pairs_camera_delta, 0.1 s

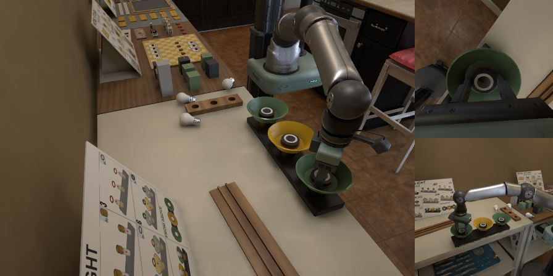R 288 94 681, 4 76 65, -50 58 -64, 51. Base. Camera 1424, -3 -76 -65

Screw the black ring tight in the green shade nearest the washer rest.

position x=+0 y=+0 z=+0 rotation rx=+1.6 ry=+21.1 rz=+18.3 grip=-6 | base forward=+0 left=+0 turn_left=+0.0
